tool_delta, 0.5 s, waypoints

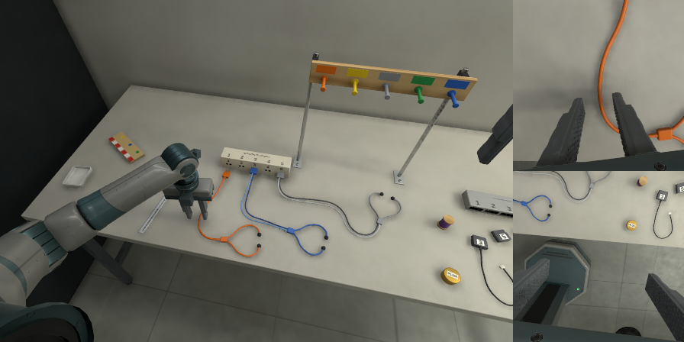R 398 299 258, 0 100 0, 96 0 -27, 128. L -186 776 456, 0 100 2, 100 0 -5, 38. Camera 808, 0 78 63, 100 0 0

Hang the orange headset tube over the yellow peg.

R501500500 L497499520500498500500
